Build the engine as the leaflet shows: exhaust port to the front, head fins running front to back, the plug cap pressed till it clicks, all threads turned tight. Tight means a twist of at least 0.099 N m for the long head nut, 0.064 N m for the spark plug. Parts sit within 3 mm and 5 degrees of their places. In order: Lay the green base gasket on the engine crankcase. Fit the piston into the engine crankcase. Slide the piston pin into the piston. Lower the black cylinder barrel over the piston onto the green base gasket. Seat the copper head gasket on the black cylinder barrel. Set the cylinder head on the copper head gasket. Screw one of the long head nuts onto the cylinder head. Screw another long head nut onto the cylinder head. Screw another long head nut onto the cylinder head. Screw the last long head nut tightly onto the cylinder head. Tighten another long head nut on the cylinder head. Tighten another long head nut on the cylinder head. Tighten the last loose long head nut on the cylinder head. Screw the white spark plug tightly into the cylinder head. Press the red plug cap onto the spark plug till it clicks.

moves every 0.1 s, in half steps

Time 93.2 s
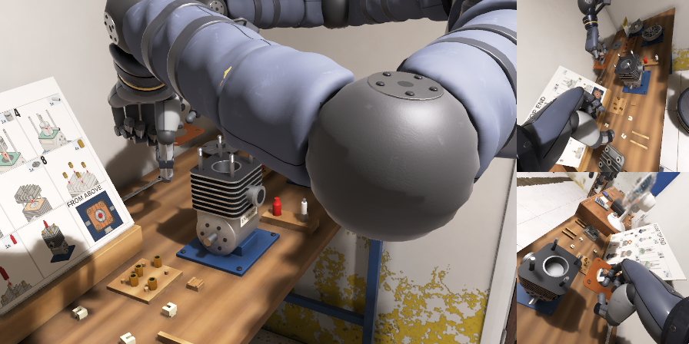C525 R467591496497600498449497414006t517532607i518561608m507545563r490542556l478542551e543550565 L471573413500600501529500404025t515481625i515426626m506457574r490460566l478461560e521535325

R573480468496496501500e530488527
R580502465495496503500
R575516468495496503500
R561520475
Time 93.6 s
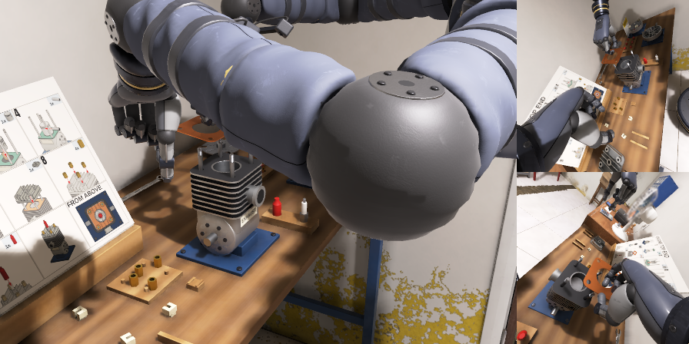C525 R483589489495600495452493413006t517532607i518561608m507545563r490542556l478542551e550550570 L471573413500600501529500404025t515481625i515426626m506457574r490460566l478461560e521535325

R540516482498498499500
R522510489
R507506496
R502504499498500499500
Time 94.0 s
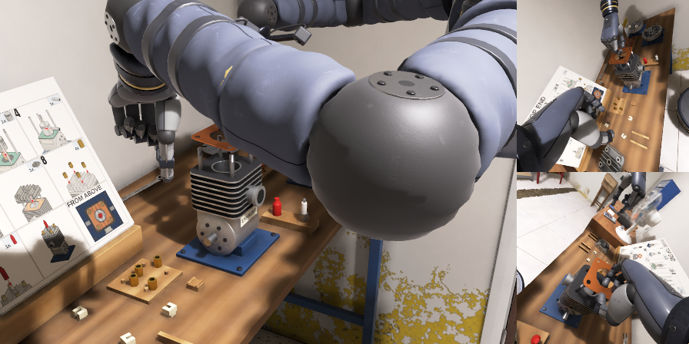C525 R489592486495600494453492412006t517532607i518561608m507545563r490542556l478542551e552551571 L471573413500600500529500404025t515481625i515426626m506457574r490460566l478461560e521535325

R500502500
hold
hold
R500502500t500506497i502492495
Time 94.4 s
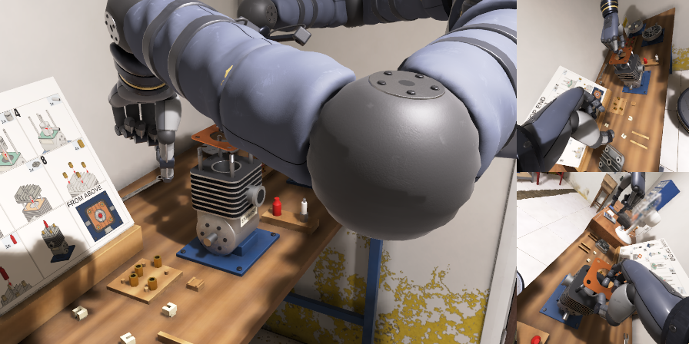C525 R489592486496600493453492412006t517532607i518561608m507545563r490542556l478542551e553551571 L471573413500600500529500404025t515481625i515426626m506457574r490460566l478461560e521535325

R500506500499498496500
R501508502498498493500
R499510502496498491500
R499510502497498489500
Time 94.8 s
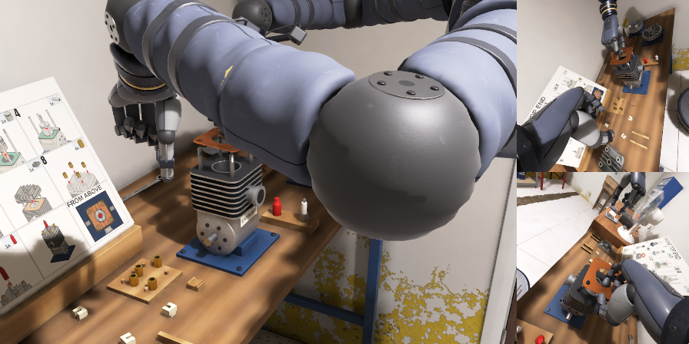C525 R489593487501600491454493412006t517532607i519561608m507545563r490542556l478542551e552552571 L471573413500600500529500404025t515481625i515426626m506457574r490460566l478461560e521535325

R502508501496498491500
R502506501498500493500
hold
hold
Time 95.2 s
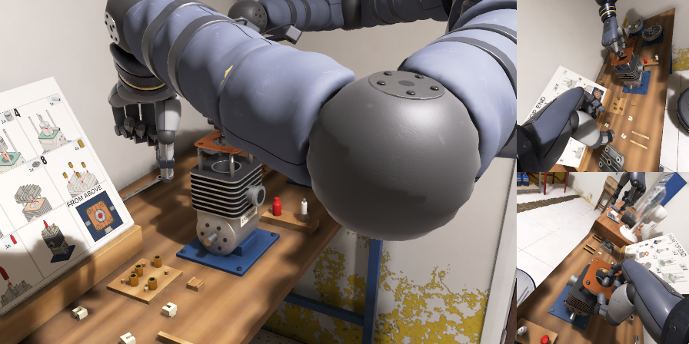C525 R489594487506599490453494412006t517532607i519561608m507545563r490542556l478542551e551553570 L471573413500600500529500404025t515481625i515426626m506457574r490460566l478461560e521535325

R500502500
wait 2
R500504500
R500504500501502498500
R500506500501504496500
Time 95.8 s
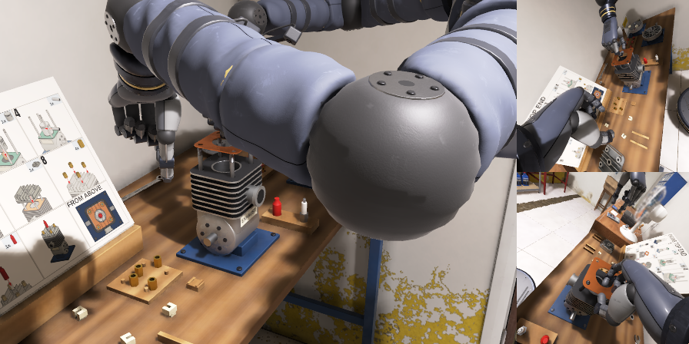C525 R489594487506599490453494412006t517532607i519561608m507545563r490542556l478542551e551553570 L471573413500600500529500404025t515481625i515426626m506457574r490460566l478461560e521535325

R498506499503504497500
R498508499502504499500
R500508500
R502510501501502498500
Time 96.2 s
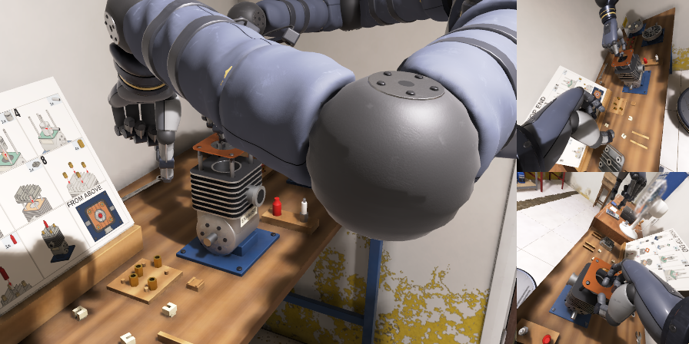C525 R489595487507599491451496413005t517532607i519560608m507545563r490542556l478542551e551553570 L471573413500600500529500404025t515481625i515426626m506457574r490460566l478461560e521535325

R501510502t501507497i501493497
Rt501506498
R499506498t501506498i500499501
Ri500498500
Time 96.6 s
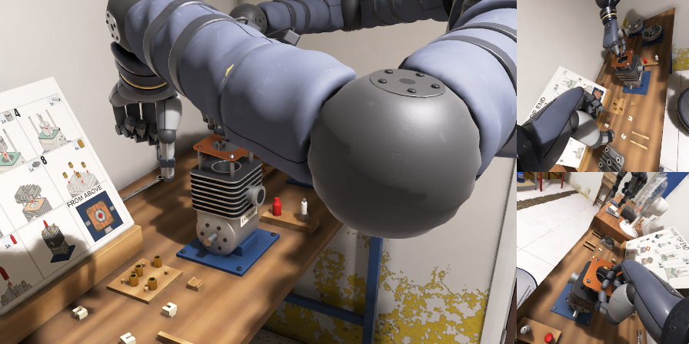C525 R489596487508599492450497413000t518536605i520553604m507545563r490542556l478542551e551553570 L471573413500600500529500404025t515481625i515426626m506457574r490460566l478461560e521535325

Rt501506498i500498500
Ri500498500
Rt500507497i500498500
hold
R497502495
R497500495
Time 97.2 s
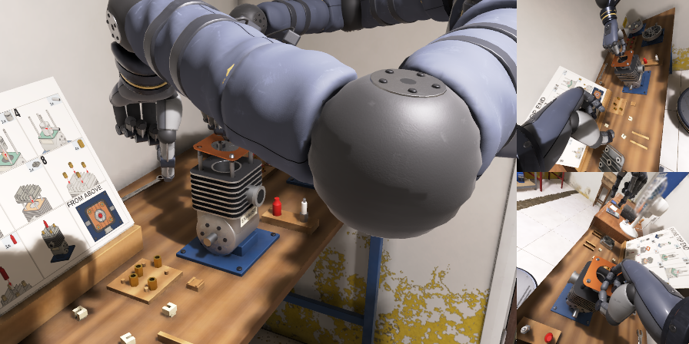C525 R489596488508599492450497413000t518537605i520550604m507545563r490542556l478542551e551553570 L472573413500600500529500404025t515481625i515426626m506457574r490460566l478461560e521535325

R497496495
R497492495t501508497i500498500
R497490495
R497488495
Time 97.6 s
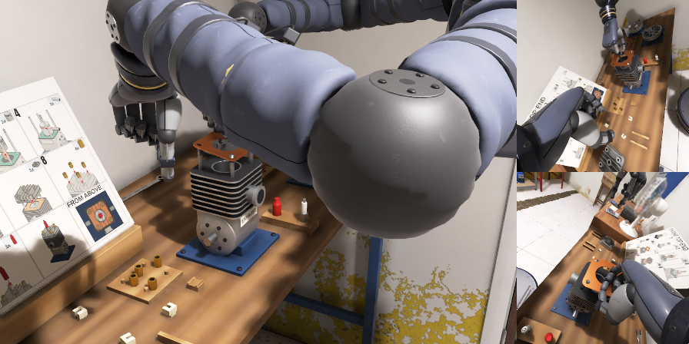C525 R489595487508599492450497413000t518537606i520549605m507545563r490542556l478542551e551553570 L471573413500600500529500404025t515481625i515426626m506457574r490460566l478461560e521535325

R497490495
R497494495t501510496i501497499
hold
Ri500497499
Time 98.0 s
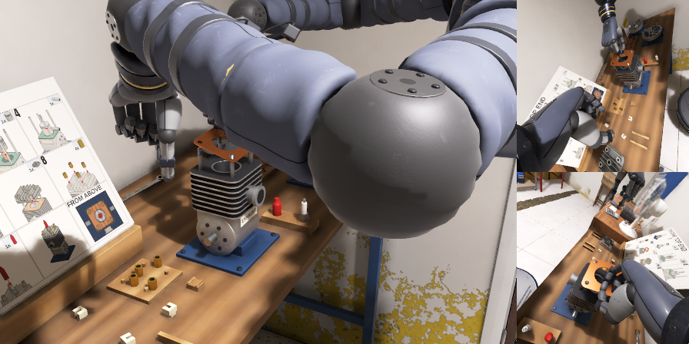C525 R489594488508599492450497413000t518537607i521549606m507545563r490542556l478542551e551552570 L471573413500600500529500404025t515481625i515426626m506457574r490460566l478461560e521535325

hold
R499502498
Rt501511495i501496498
hold
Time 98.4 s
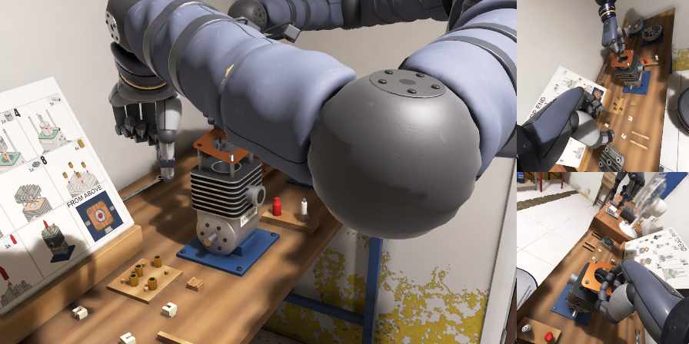C525 R489594488508599492450497413000t518539607i520549607m507545563r490542556l478542551e551552570 L471573413500600500529500404025t515481625i515426626m506457574r490460566l478461560e521535325

hold
Ri500495497
Rt500509495
R499500498t500506496i500498498m500500501r500500501
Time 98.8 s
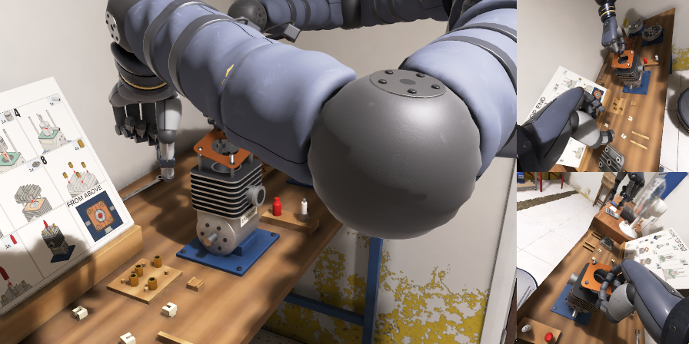C525 R489594488508599492450497413000t518539607i520549607m507545563r490542556l478542551e551552570 L471573413500600500529500404025t515481625i515426626m506457574r490460566l478461560e521535325

R499494498t499498499i499508500m500500504r500499504l500499501
R499486498500502500500t499488500i498518501m500499509r500498508l500499505
R501480496500506500500t500485500i498519501m500499506r500499505l501498507
R503478497501514502500t500488501i498513501
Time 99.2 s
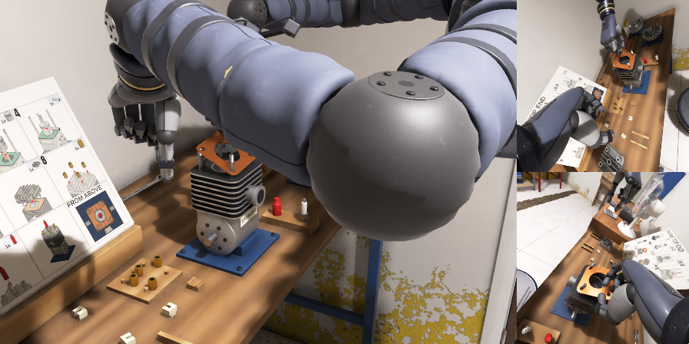C525 R489591487508599491448497414010t517529607i518565608m507543570r490541563l478540556e551551570 L471573413500600500529500404025t515481625i515426626m506457574r490460566l478461560e521535325

R506478493500524506500t500494499i499505500m500500504r500500502l501499504
R507482489499538510500
R510488486501550513500t500500499r500500502
R511490480501558513500r500500502
